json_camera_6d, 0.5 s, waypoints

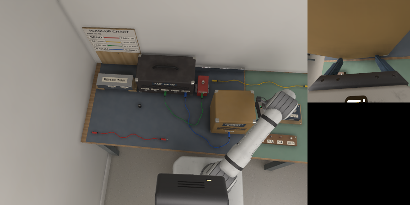R 576 88 1568, -53 49 69, 6 -79 60, 100. Base. Camera 1609, -10 -35 -93
{"arm": {"position": [0.576, 0.088, 1.568], "rotation": [-0.846, -0.363, -0.390, 0.062, -0.794, 0.604], "gripper": 0.100}, "base": [0.000, 0.000, 0.000]}

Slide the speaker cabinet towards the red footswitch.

{"arm": {"position": [0.554, 0.083, 1.572], "rotation": [-0.848, -0.321, -0.421, -0.002, -0.793, 0.609], "gripper": 0.100}, "base": [0.000, 0.000, 0.000]}
